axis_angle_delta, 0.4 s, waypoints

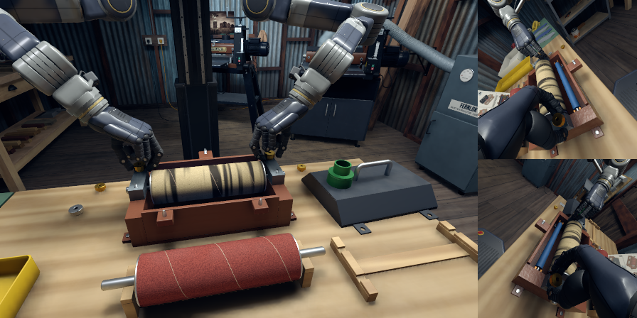R 419 -145 117, -1 -1 -100, 2 100 -1, 27, tips 15 26 124, 24 69 126, 7 68 125, -10 40 66, -21 39 60. L 418 158 117, 0 0 -100, -8 100 0, 28, tips 15 -25 125, 23 -69 126, 6 -68 125, -10 -40 66, -21 -40 59. Base. Camera 931 -14 397, -86 16 -48, 18 98 0

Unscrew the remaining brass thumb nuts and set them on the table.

right position: 0.2 -0.1 -0.1; rotation: 0.00 -0.03 -1.00 24.5; gripper: 2.8; thumb: 0.0 0.0 0.0; index: 0.0 0.0 0.0; middle: -0.1 0.0 0.0; ring: 0.0 0.0 -0.1; little: 0.0 0.1 0.0
left position: 0.1 -0.1 0.0; rotation: 0.00 0.00 -1.00 24.8; gripper: 2.8; thumb: 0.0 0.0 0.0; middle: 0.0 0.0 0.0; ring: 0.0 0.0 0.0; little: 0.0 0.0 0.0
base: 0.0 0.0 0.0
